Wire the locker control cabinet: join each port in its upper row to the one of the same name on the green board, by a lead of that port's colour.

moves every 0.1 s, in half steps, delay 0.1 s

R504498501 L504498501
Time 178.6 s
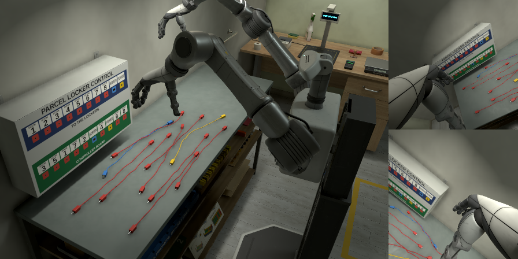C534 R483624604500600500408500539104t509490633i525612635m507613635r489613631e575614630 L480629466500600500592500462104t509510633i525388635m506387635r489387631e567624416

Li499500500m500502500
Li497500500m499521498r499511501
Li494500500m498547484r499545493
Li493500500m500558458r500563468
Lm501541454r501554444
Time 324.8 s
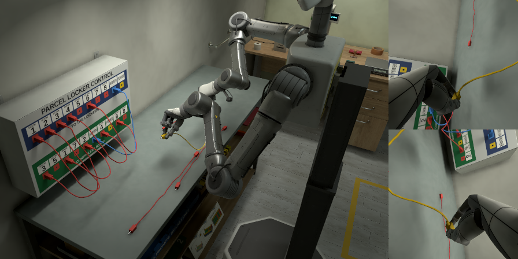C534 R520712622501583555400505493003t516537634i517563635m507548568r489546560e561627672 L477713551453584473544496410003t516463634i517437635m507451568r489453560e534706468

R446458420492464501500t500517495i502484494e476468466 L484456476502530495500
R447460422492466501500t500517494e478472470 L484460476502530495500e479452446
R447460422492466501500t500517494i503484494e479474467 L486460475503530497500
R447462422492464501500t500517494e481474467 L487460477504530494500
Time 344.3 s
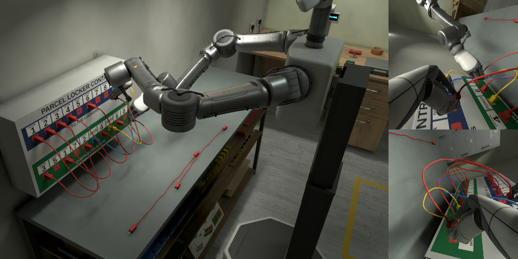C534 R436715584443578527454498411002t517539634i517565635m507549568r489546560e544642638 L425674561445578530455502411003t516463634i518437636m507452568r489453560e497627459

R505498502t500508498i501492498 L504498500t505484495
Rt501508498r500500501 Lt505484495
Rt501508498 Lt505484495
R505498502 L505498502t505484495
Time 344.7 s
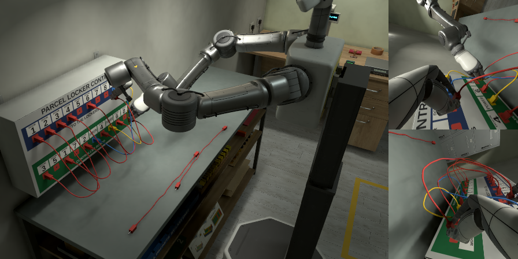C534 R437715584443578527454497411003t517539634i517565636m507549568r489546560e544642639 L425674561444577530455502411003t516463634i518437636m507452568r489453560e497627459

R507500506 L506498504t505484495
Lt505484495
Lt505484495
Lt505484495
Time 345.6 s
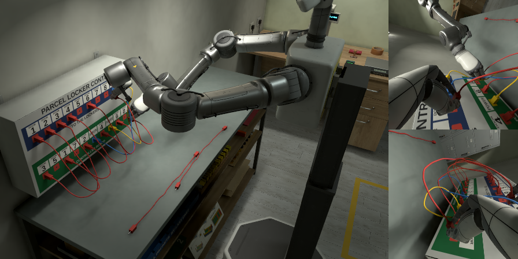C534 R436716586443577527455497411003t517539634i517565636m507549568r489546561e544642639 L424674562445577533454505411003t516463634i518437636m507452568r489453560e497628460

R490496508 L489498506t505484495
R490496508 L490496508t505484495
R492498507 L492496507t506484495
R498498505 L496496506t506484495
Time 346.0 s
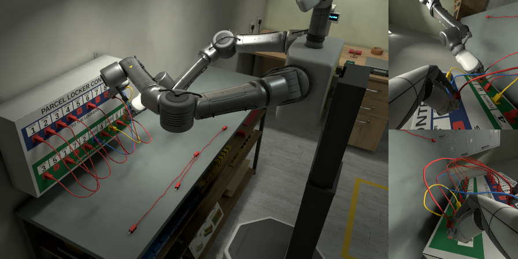C534 R433715587442577527455497411002t517539634i517565636m507549568r489546561e543642637 L421674563445577533454505411002t516463634i518437636m507452568r489453560e496629462

Rt501510497i502491497 Lt506484495
Rt501511497i502489497 Lt506484495
Rt501513496i502487496 Lt506484495
Rt502516495i502485495 Lt506483494i502517493
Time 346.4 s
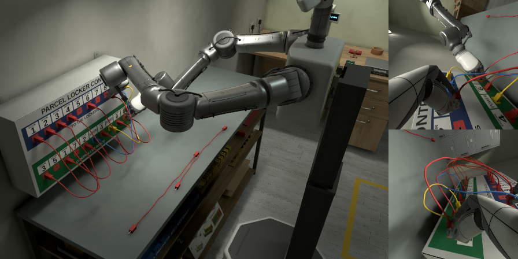C534 R433715587442577527455497411002t517539634i517565636m507549568r489546561e543642636 L421674563445577533454505411002t516463634i518437636m507452568r489453560e495630463

R498500505t503526489i504474489m500500501 L497498503t507471488i505529486m500500501
R493502509t505538480i507463480 L489500506t508462480i507538478
R490504512t505540479i506461478 L486502508t508461480
R488504513t505539479 L484502508
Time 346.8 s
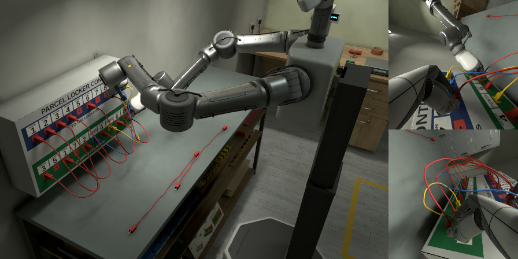C534 R432716588442577526455497411000t517541634i518565636m507549569r489546561e543642634 L420674564445577533454505411001t517462633i517438635m507452568r489453560e494631465

R486504514t505539479m500500499r500500499 L481502507i508539478m500500499
R481506518t505539479i507460478 L476504511
R478508521t505539479 L475506512
R473508525t505539479 L474506510t505463481i508540477
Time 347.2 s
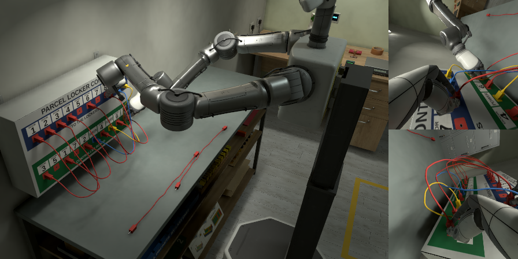C534 R431715589442577526456497410000t517541634i518565636m507549568r489546560e542642631 L418674564445577533454505412001t517461633i518437636m507452568r489453560e493632468

Rt505539479 L472508511t505463481
R484506515t505539479 Lt504464481
Rt505539479 Lt504464481
Rt505539479 Lt504464482
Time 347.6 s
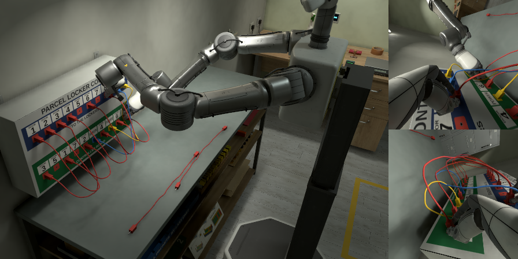C534 R430716589442577526456497410000t517541634i518565635m507549568r489546560e541642629 L417674565446577533454505412000t517460633i518436636m507452567r489453560e493633469

Rt505539479 L478506510t504464482
R486508514t505539479 L482506509t504464482
R493506509t505539479 L489504506t504464481e501492497
R500504504t505539479 L500502504t504464481
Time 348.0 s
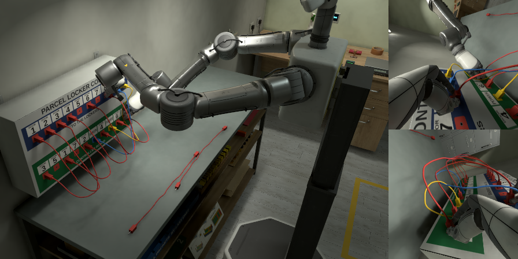C534 R430716589442577526456497410000t517541634i517565635m507549568r489546560e541642630 L417674565445577533454505412000t517460633i518436636m507452567r489453560e493633469

R506502498t505539479 L507500502t504464481
R509498496t505539479 L511498500t504464482
R509498496t505540479 L511498500t504464482
Rt505539479 Lt504463481
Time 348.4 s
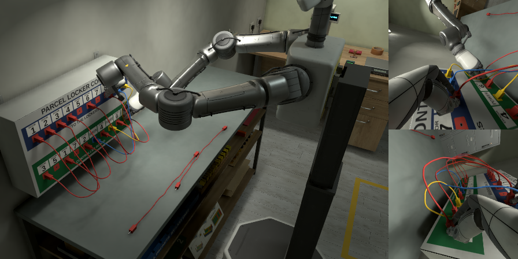C534 R430716589442577527455498411000t517541634i517565635m507549568r489546560e542641633 L418674565445577533454505411000t517461633i517437636m507452567r489453560e494630466

Rt505540479 Lt504463481
Rt505540479 Lt505463481
Rt505537481i508462480r500500501 Lt503476491i505526489
Rt502524490i504475489m500500502r500499504 L507496502t501496499i501505499
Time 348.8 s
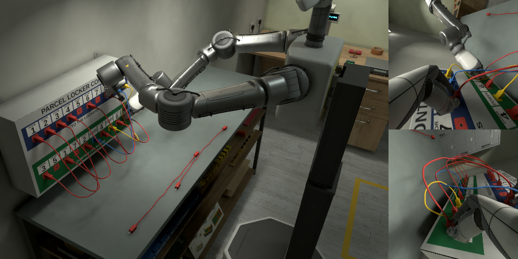C534 R430716589442577527455498411000t517541634i517565635m507549568r489546560e542641634 L418674565445577533454505411001t517461633i517437636m507452567r489453560e494630465

R506498498t500502498i501494498m500499508r500497507 Lt500500499i500499500
Rt499492500i499504500r500499506 L504496500t500500499
R507496497t498491500i494505499m500500507r500499506 L504494500i500499499
R511486500t499492500i497506500m500500506r500499505 L507488497t500499500
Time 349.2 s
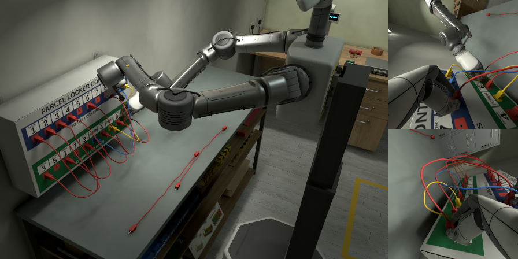C534 R430716589442577527455497411005t516535634i519566635m507548575r489544567e542641634 L418674565445577533454505411005t516464633i517435636m507452567r489453560e494630465

R520470501t500496500i498503500m500499504 L517480489t500503500i500496500
R535450497t500500501i499500500m499500502 L539472473t499505501i499495500m500500502r500502504
R552432495t500502500m499500501 L557472453i499496500m500501507r500503507
R564416495e510428550 L568480436499498498500t500502501i500499500m500501506r500503507e539474434
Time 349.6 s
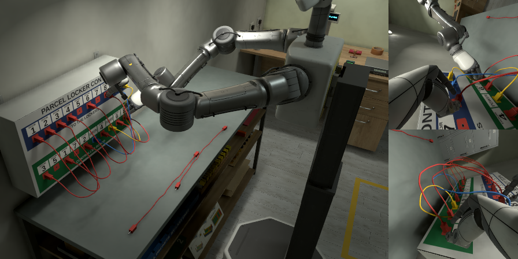C534 R434708588442577527455497411012t515530634i516570635m507547580r489543571e543637639 L423670561445577533454505411010t516467634i516430636m507452569r489455563e496628461

R567408496t500501500e516416547 L573496432498494494500m499501508r500501506e545466434
R566408499e519410540 L574512436497486493500r500500504
R566414499501502497500 L576528441494478489500m499500505
R570420497502506495500 L581536448491472486500
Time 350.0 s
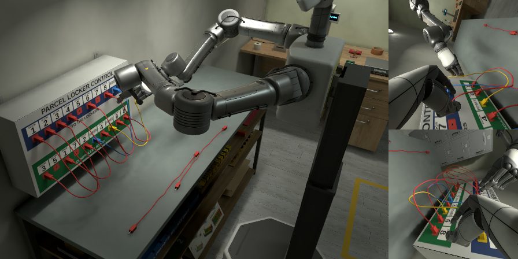C534 R447690587442577527455497411011t515532634i516570635m506547580r489543571e547621650 L437671547445579527461505408011t515468634i517430636m507454577r489456570e507620445

R573436489502512493500 L584540456492472484500m500499502r500500501
R580458478501518487500 L586540457492472484500
R586482467500524483500 L581542459492472486500
R591502457499530481500e493458464 L572544464493472488500m500500501
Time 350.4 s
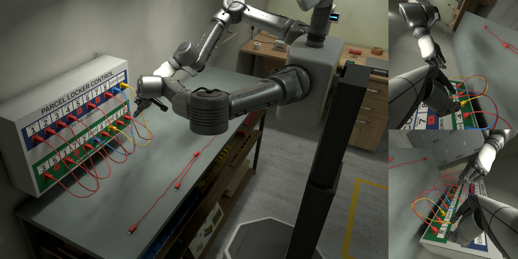C534 R463679584449580533447501415011t515532634i516570635m506547580r489543571e552605654 L454679536450586511481502402011t515468634i517430636m507453580r489456571e517614435

R593518456497534480500e487476460 L562548472495472491500
R589528469497534482500e487490466 L549550482497470497500
R585536487499534487500e487508477 L540550491496466501500
R578544509502534493500e489518487 L533550498497464503500
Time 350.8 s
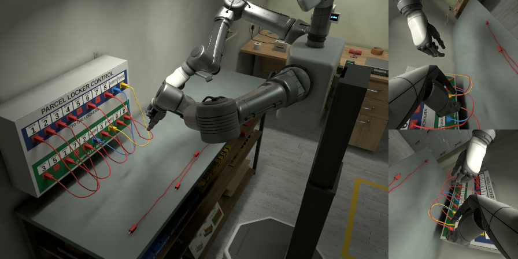C534 R481683577468586540429507429011t515532634i516570635m506547580r489543571e550600648 L465690530453588498502499400011t515468634i517430636m507453580r489456571e523616430

R573552528503536497500e490528495 L532550499496464506500
R568558543506538500500e490532495 L529552498496464506500
R565560548509538501500e489536493 L529550498496464506500
R562560551510538503500e489540493 L528550496498464505500
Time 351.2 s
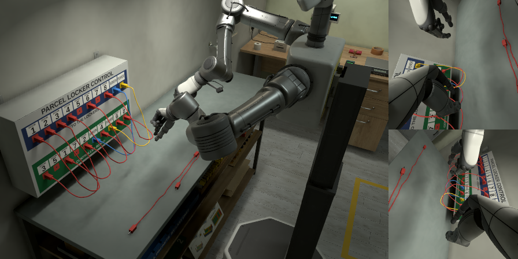C534 R496694583480585549414509450011t515532634i516570635m506547580r489543571e549605648 L471700529453586483528497404011t515468634i517430636m507453580r489456571e521630430

R563560553510538503500 L529550498496464506500
R564562555510538503500 L529550498496464506500
R562562556510538503500 L529550498496464506500
R562562556510538503500e492554497 L529552498495464504500
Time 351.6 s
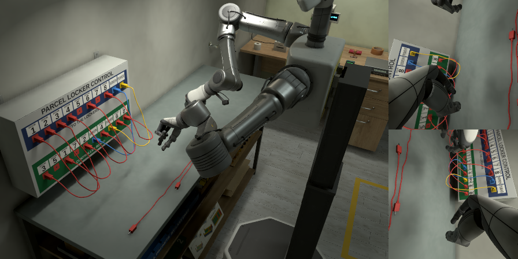C534 R510708596494581558403509478011t515532634i516570635m506547580r489543571e547617648 L478712527456584468555497416011t515468634i517430636m507453580r489456571e518652436

R562562556510536503500e495554498 L528552496493466505500
R564562555510536503500e498562501 L526552496494466507500
R564562555510536503500e501566504 L528552496496466506500
R562562556508536503500 L526552496495468504500
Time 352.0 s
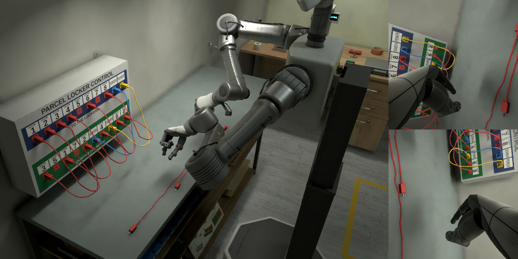C534 R522719606506578562400507501011t515532634i516570635m506547580r489543571e546626649 L482722526462582457572497430011t515468634i517430636m507453580r489456571e518665441

R562562556505534502500 L528552496493470505500e509568541
R562560556503532503500 L526552496493472505500e514560542
R562560556504532505500 L529552498496472506500e517560539
R562560558504532505500 L528552496496472506500
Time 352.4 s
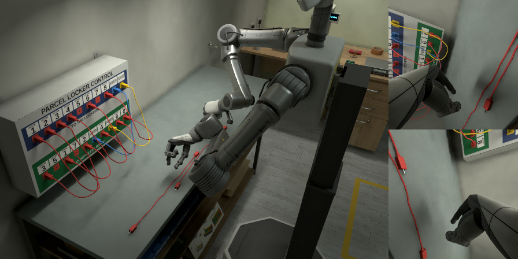C534 R534731617519577561403504524011t515532634i516570635m506547580r489543571e549639652 L488733524470580447585497447011t515468634i517430636m507453580r489456571e521680449

R559556555504530505500 L526548495496474506500
R554550548501526504500 L524542495497476503500
R545540539501522502500e526538522 L520534497497480503500
R531528527501516502500e516522513 L515524499497488503500
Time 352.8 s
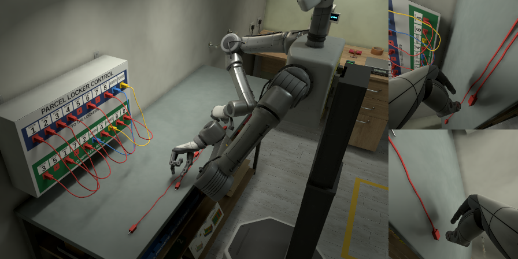C534 R546743628529577558410501544011t515532634i516570635m506547580r489543571e556651659 L493743523478578441593499464011t515468634i517430636m507453580r489456571e525691456

R519516516501510502500 L508514499499492503500
hold
L504500500
hold
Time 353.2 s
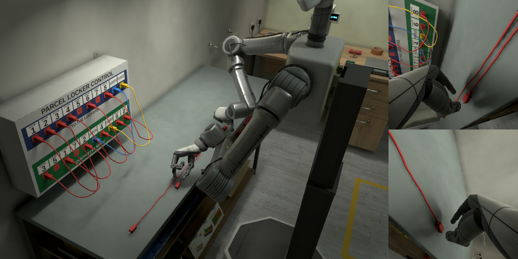C534 R550746631532577556413500549011t515532634i516570635m506547580r489543571e558655661 L494746522480577439595500469011t515468634i517430636m507453580r489456571e528695458

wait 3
L500498500
R500500500
hold
hold
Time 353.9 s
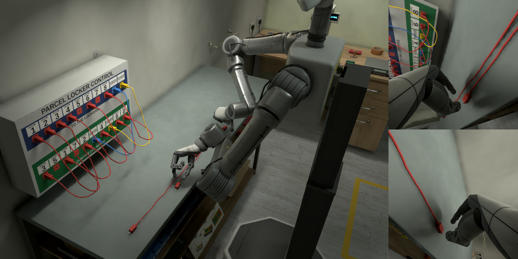C534 R549746631532576556413500549011t515532634i516570635m506547580r489543571e558655661 L494746522480577439595500469011t515468634i517430636m507453580r489456571e527695458

Ri501500500
hold
R504504505500502500500 L499504498
R504514509500506500500i499500500 L498512494500502500500
R505524513500510500500 L497524493
R506532515500512500500 L496532491
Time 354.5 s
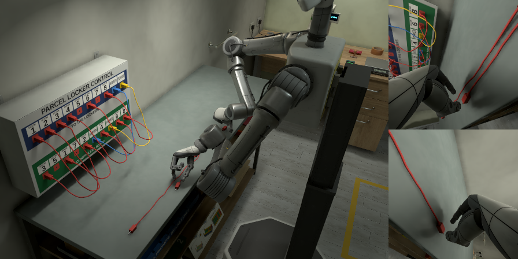C534 R549749632534576555415500553011t515532634i517570635m506547580r489543571e559657662 L493749521479577439595500468011t515468634i517430636m507453580r489456571e528695457

R505532513 L497532493500502500500
R503528507t500502500 L500528496t500499500i499502500e499500503
R503520501t501505500i500496500 L503520501t501496500i500505500
R504514499t501505500 L503512501500500500500t501495500i501506500
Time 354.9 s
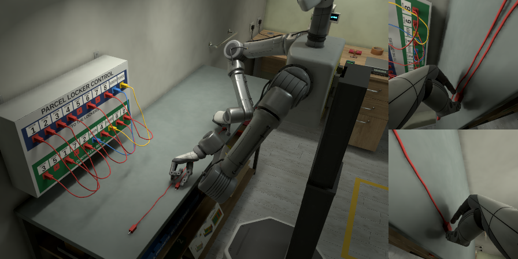C534 R550755633536576554417500555009t516534634i517569635m506547580r489543571e561661661 L493755520479577439595500467009t516467634i516432636m507453580r489456571e529695457

Rt501505500i500495500 L503504501i501507500
Rt501505500i500495500 Lt501496500i501506500
Rt500501500i500499500 Lt500498499i500504498
R503500501t500507497i501493497m500500498r500501499 Lt501491497i501510496m500500498r500500498
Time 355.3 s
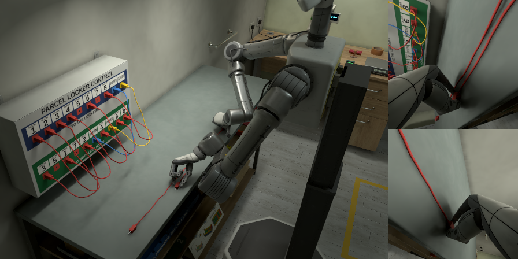C534 R550756633536576554417500555003t516537635i517566636m506547580r489543571e561662661 L493756520479577439595500467004t516464635i517436637m507453580r489456571e529696457

Rt501514495i502486495m500500496r500500497 Lt501484495i502515494m500500496r500500497
Rt502517494i503484494 Lt502482494i503516494r500500497
Rt501517494m500500497r500500497 L503498501t502483494i503516494m500500497r500500497
Rt501517494m500500497r500500497 Lt502483494m500500497r500500497
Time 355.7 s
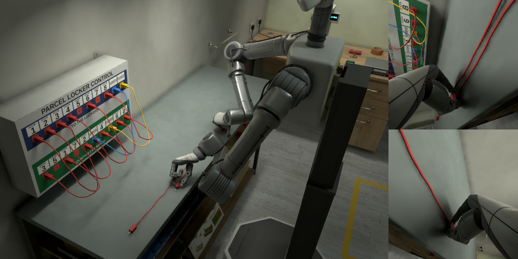C534 R550756633536576554417500555002t517538634i517564635m506548577r489543568e561662661 L493756520479577439595500467002t516463634i518437635m507453577r489456568e529696457

Rt501516494m500500497r500500497 Lt501484495m500500497r500500497
R502490499t501516495m500500497r500501497 L503490501t501484495i502517494m500500497r500500497
R502478499t501516495m500500497r500501497 L503478501t501484495m500500497r500499497
R501458497498496501500t501516495m500500497r500501497e492466507 L503458503500506500500t501483494m500500497r500499497
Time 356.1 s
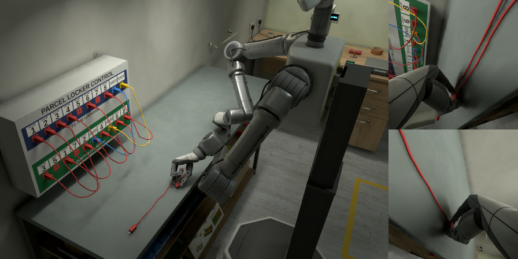C534 R550755633536576554417500555002t517539634i518564635m506548573r489544565e561661661 L493755520479577439595500467002t516463634i517437635m507452573r489456564e529696457

R501442497498490501500t501516494m500500497r500501497e489452511 L506440504500512500500t501483494m500500497r500499497
R500428496497482499500t502516494m500500497e489438515 L508426503501520497500t501483494m500500497r500499498
R502420493496474500500t502516494m500500497r500501498e492432518 L508418505502526495500t501483495m500500497
R495418491496468500500t502516494m500501497r500501499e493422520 L505418509502530495500t501483495m500499498r500498499
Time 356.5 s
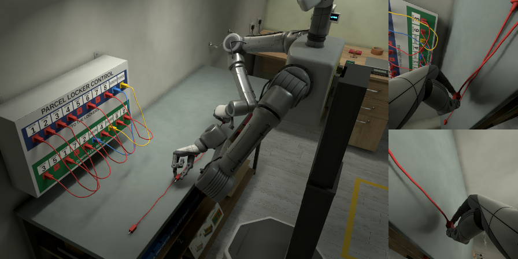C534 R549742632530577555412501547001t517539634i518564635m507548570r489545561e559653664 L493742521474578442590499457002t516463634i517437636m507452570r489455561e526690454

R489426487495466498500t502516495r500501499e492422514 L501426515502534495500t501483495m500499498
R477436485495466498500t502516495e491424505 L495436521502536495500t501483494
R469446480494466500500t502516495 L492444529502536495500t501483494
R462450478494466500500t502516494 L489450532502534495500t501483494
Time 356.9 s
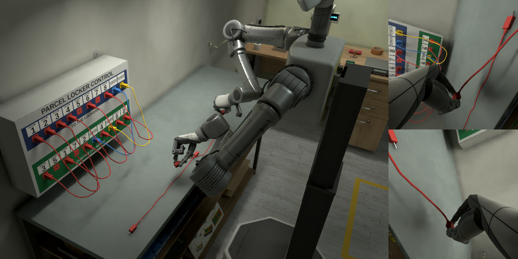C534 R545728629517579558403503524002t517539634i518565635m507549567r489546560e557637666 L492728525464580451577497437003t516463634i517437636m507451568r489453560e521678447

R457452476493466498500t502516494 L487452535502534495500t501484494
R455454476493466498500t502516494 L488452537504536494500t501484494
R457454476494466500500t502516494i502484494e507436508 L486452537505536496500t501484494
R457454476494466500500t502516495e509434507 L486454535505536496500t501483495
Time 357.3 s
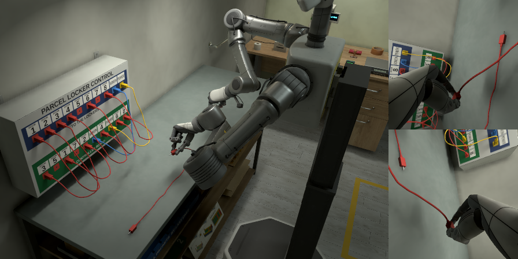C534 R535718624504582557400505499002t517539634i518565635m507549567r489546560e557624667 L489718533456582463559495419003t516463634i517437636m507451567r489453560e517668444

R457454476494464500500t502516495e515436511 L486454535504536494500t501483495
R455454476492464501500t502516495e522444513 L484452536504536494500t501484495
R455454476492466501500t502516494e523446517 L484452536504534494500t501483494
R455454478491466499500t502516494 L484452536504534494500t501483494
